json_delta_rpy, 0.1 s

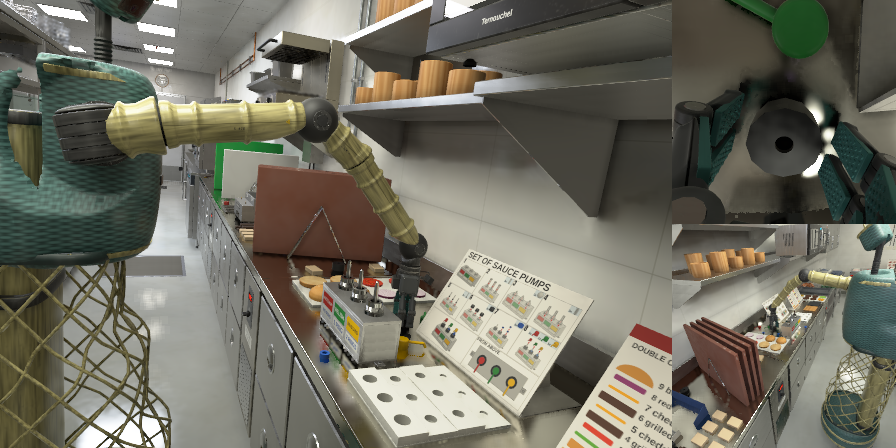R 929 -174 26, 0 1 -100, -30 -95 -1, 74. Base. Camera 294 -1322 544, 31 93 -19, 95 -29 11

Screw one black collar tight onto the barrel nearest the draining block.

{"arm": {"rotation": {"roll": 0.0, "pitch": 0.0, "yaw": 0.3}, "grip": 0.35}}
